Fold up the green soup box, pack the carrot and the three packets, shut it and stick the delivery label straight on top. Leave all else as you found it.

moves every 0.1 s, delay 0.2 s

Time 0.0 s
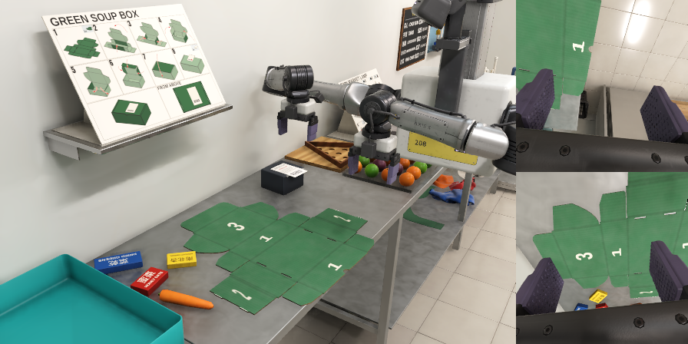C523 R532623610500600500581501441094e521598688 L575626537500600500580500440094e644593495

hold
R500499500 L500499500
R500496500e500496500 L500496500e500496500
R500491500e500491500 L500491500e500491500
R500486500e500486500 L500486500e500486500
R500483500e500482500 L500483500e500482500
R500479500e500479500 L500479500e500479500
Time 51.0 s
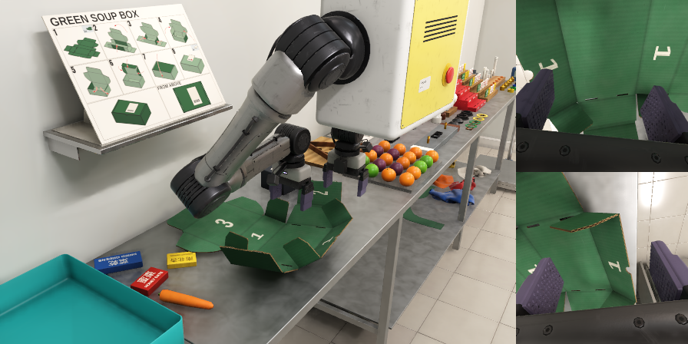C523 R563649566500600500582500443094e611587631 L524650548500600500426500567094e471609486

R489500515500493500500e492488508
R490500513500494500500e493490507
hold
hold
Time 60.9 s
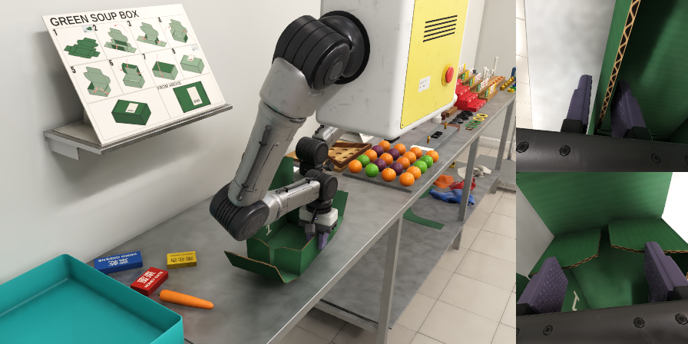C523 R540671582499600500586501449083e597589630 L543681545500600500414500550024e491621483

L501477499500500500510
L500455498500499500522
L492450490500492500500
L482459479499484500531
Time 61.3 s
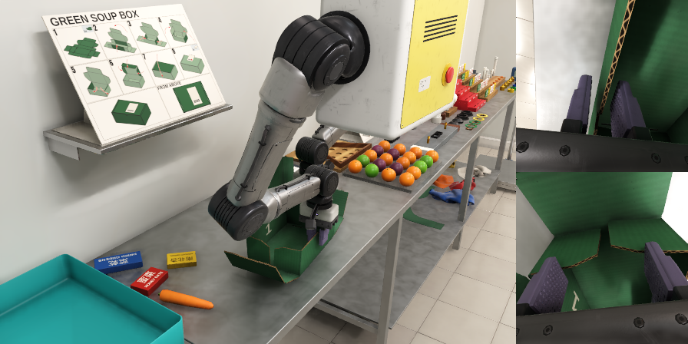C523 R540671582499600500586501449083e597589630 L543672545500600500413500550024e489621483

L472473468499475500500
L466484461500468500526e483498450
L463490457500465500500
L462492457500465500515
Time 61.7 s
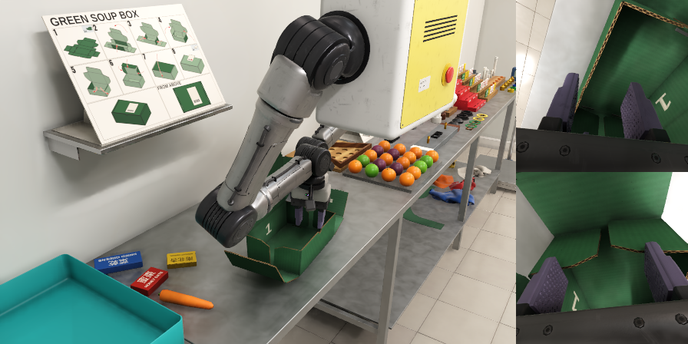C523 R540671582499600500586501449083e597589630 L533659533500600500402500519056e483620468

L462494458499466500500
L461496458499466500503
L459499459500467501500
L459502460500468501500
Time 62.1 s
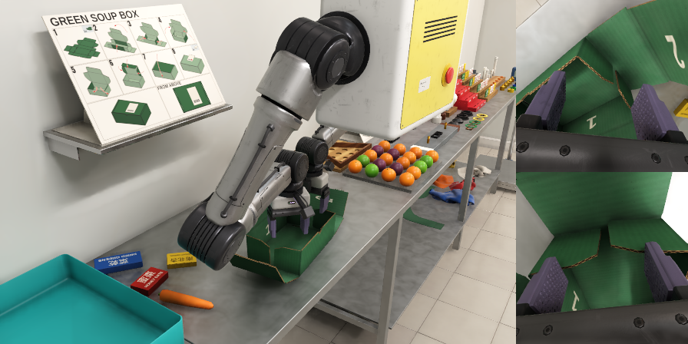C523 R541671582499600500586501449083e597589630 L516656516501600500405501468075e479615443

L458505462500470500500e489471451
L458508463499471500500e489468456
R503511499 L457510463499471500500e491467459
L461509465500473500500e493469465
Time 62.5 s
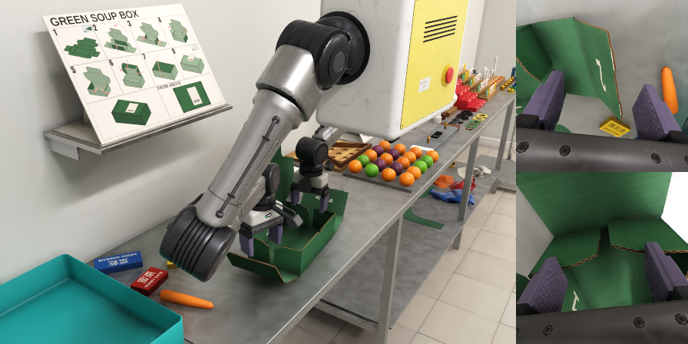C523 R540671582499600500586501449083e597589630 L498658500500600500429500430075e475603421

L475505477500483500500
hold
hold
hold
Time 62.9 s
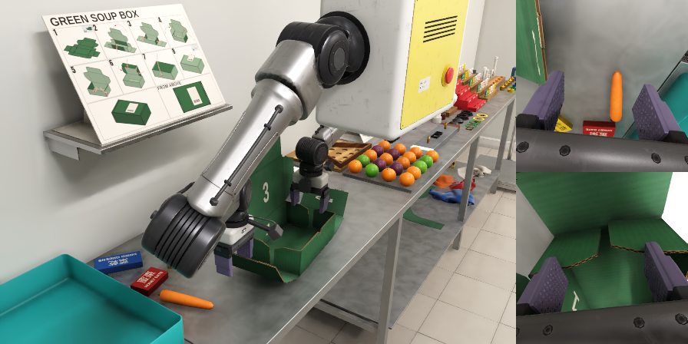C523 R540671582499600500586501449083e597589630 L487660490501600500449500414075e473594412

L501517500
L503530502
L508521509
L511502516
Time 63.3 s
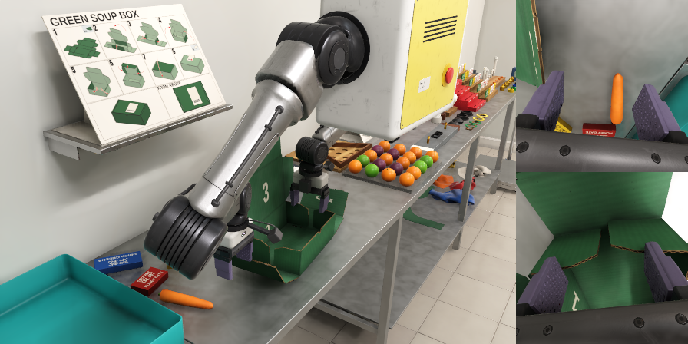C523 R540671582499600501586501449083e597589630 L488668491500600500449500414075e475597413

L514491523
L517489527
L519489529
L519490529
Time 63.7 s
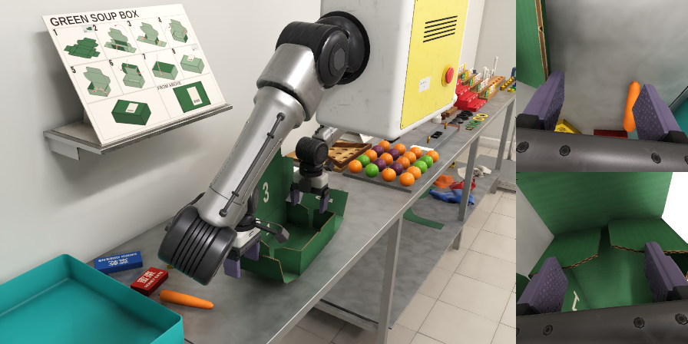C523 R540671582499600501586501449083e597589630 L493665500500600500449500414074e478605421

L519491530
L519493530
L519497530e509517533
L519501530
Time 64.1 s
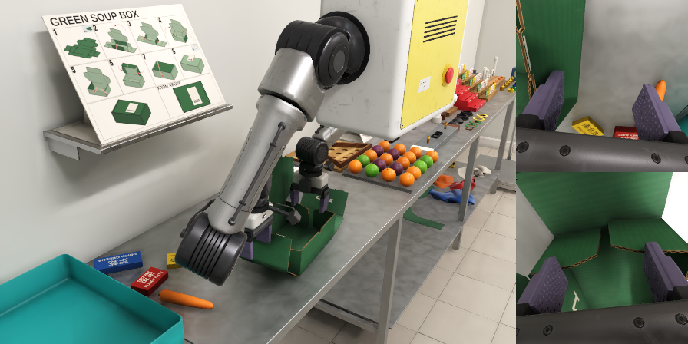C523 R540671582499600500586501449083e597589630 L501661513500600500449500414074e482614433

L519505530
L519508529
L518513528
L517517524500500500496
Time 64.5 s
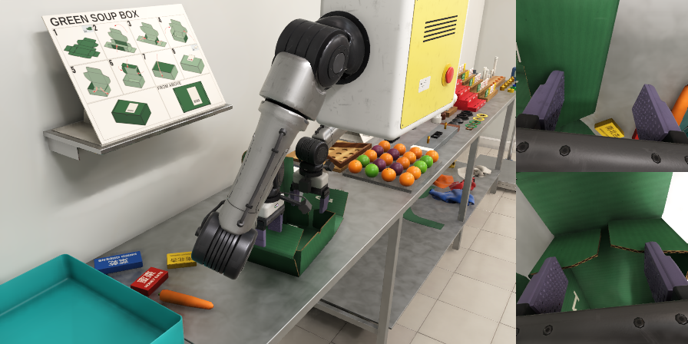C523 R540671582499600500586501449083e597589630 L509663526500600500449500414074e487620447

L511517515
L506516506500500500489
L502516501
L501516500500500500488
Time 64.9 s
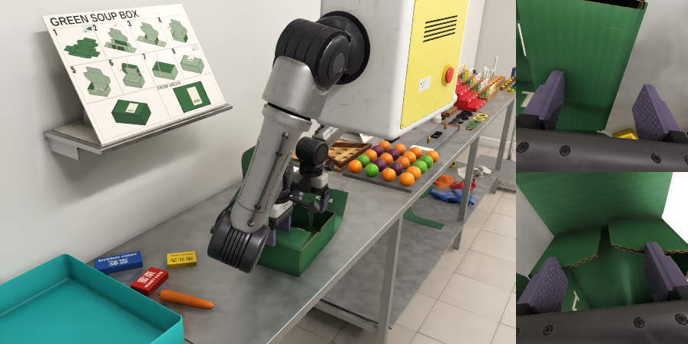C523 R540671582499600500586501449083e597589630 L514669534500600500449500414068e492623455

L500516498498500501500
L499516497496500502492
L498516495494500503500e500501507
L497515492493500504488e499500508
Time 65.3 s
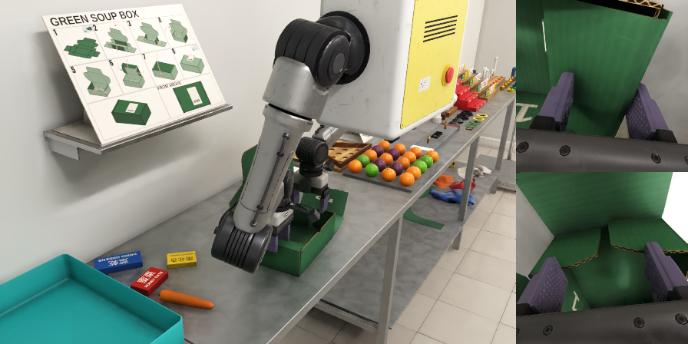C523 R540671582499600500586501449083e597589630 L514676534499600498449497414049e494624456

L495513490492500505500
L495511489492500505490
L496508491494500503492
L497504493498500501492
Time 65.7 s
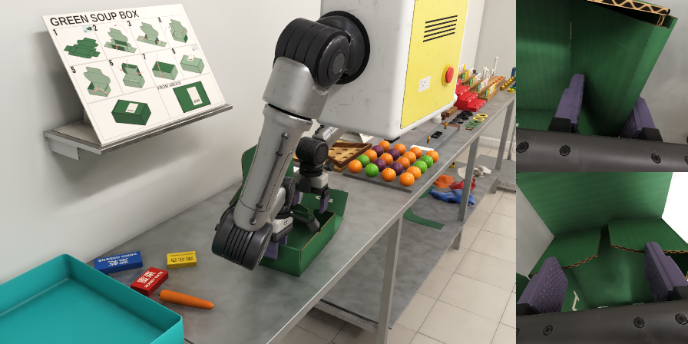C523 R540671582499600500586501449083e597589630 L512681531493599487450485415031e494624459

L496504492499500501500
L496504491498500501490
L495504490498500502490
L494504489498500502490
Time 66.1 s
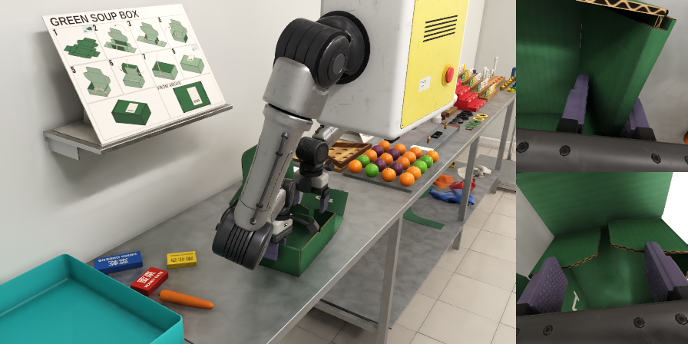C523 R541671582499600500586501450083e597589630 L512681531493599487450485415028e494624458

L495504490499500500490
L495505491502500499490
L496505492503501498490
L496505493503500498490
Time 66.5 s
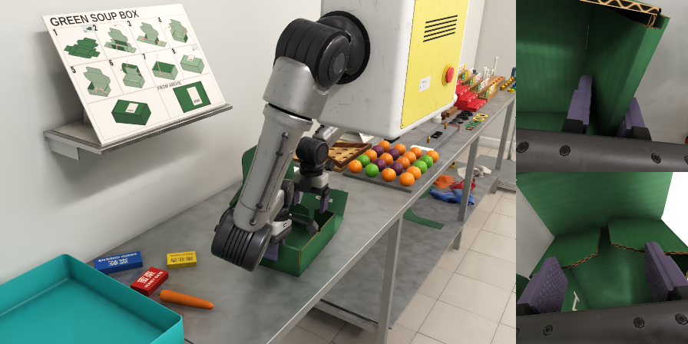C523 R541671583499600500586501450083e597589630 L512681531496600493450492414019e493624455

L497505493504500498490
L497505494504500498492
L497505494501500500493
L497505493499500501494
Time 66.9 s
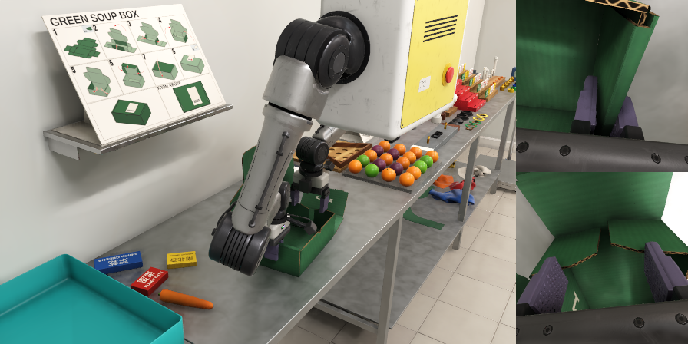C523 R541671583499600501586501450083e597589630 L512681531501600501450502414013e492623451

L497505493498500501494
hold
hold
hold
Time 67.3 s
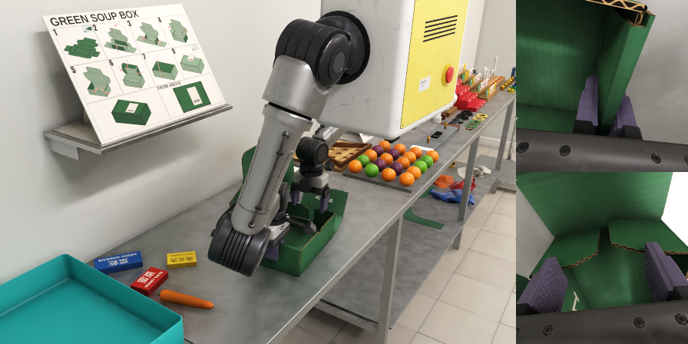C523 R541671583499600501586501450083e597589630 L512681531501600502450502414011e492623451

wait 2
L498505495
L499505496
L500505497
L501505498
hold
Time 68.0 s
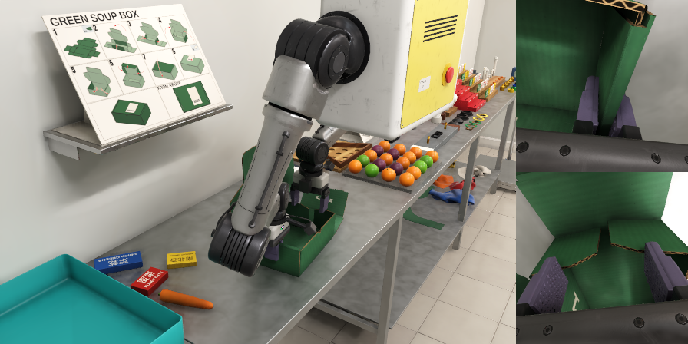C523 R541671583499600501586501450083e597589630 L512681531501600501450501414011e493623451

hold
L501505498500501500495
L501505498500501500495
L501505498500500500495
hold
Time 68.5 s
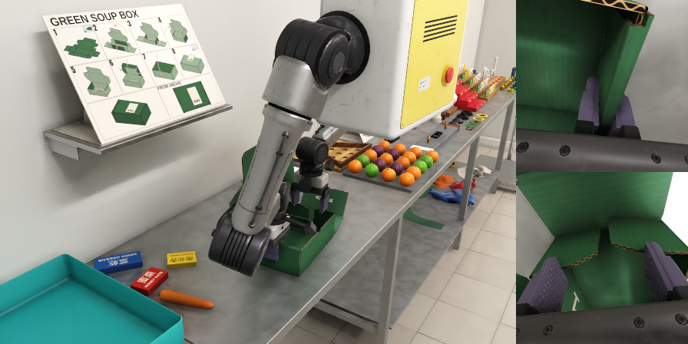C523 R541671583499600501586501450083e597589630 L511681530500600500449501414009e493623451

hold
hold
hold
L501509499500501500507
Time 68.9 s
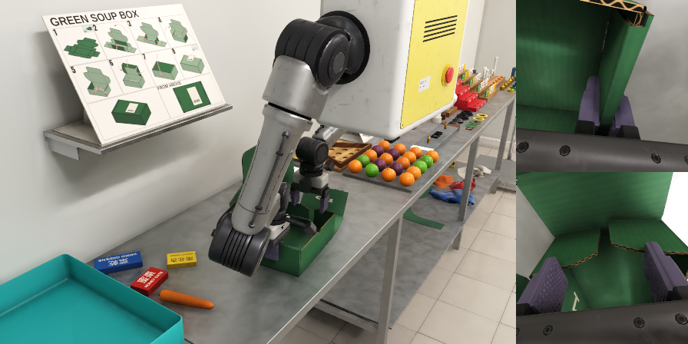C523 R541671583499600501586501450083e597589630 L511682530500600500450500414009e493623451

L501514499
L501518499
L501519498500501500507
L501517498
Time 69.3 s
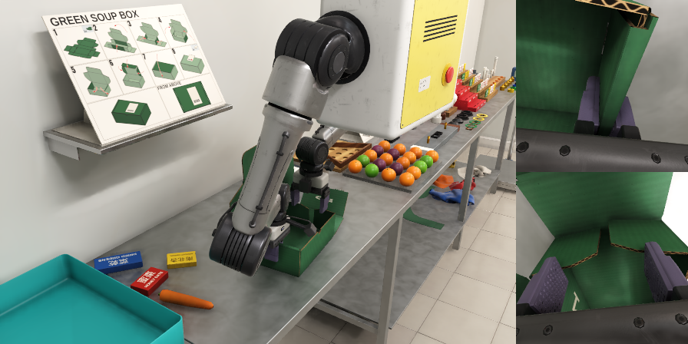C523 R541671583499600501586501449083e597589630 L511684530500600500450500414010e493623452

L501514498500501499534
L501515498
hold
hold
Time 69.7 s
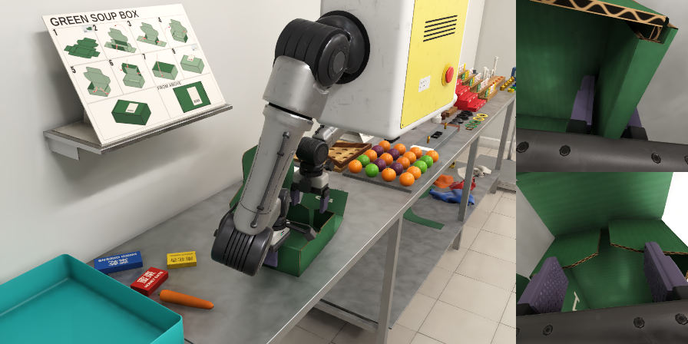C523 R541671583499600501586501449082e597589630 L511686531500600501450501414027e494623452

hold
hold
hold
L499513495495501502500
L498513494492501504500
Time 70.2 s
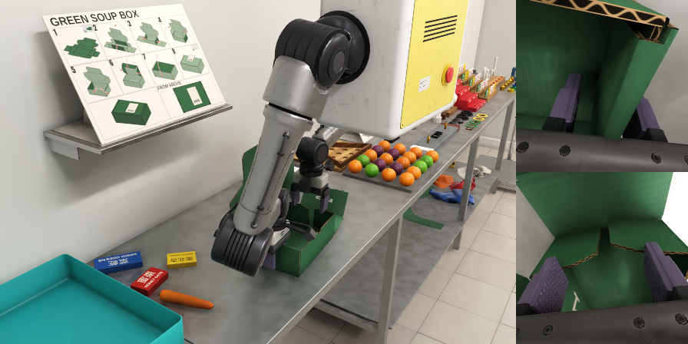C523 R541671583499600501586501449082e597589630 L511686531500600501450501414044e494624452

L498512493491501505500
L498512493490500505500
L498511493490500505500
L498511493491500505500e500501513
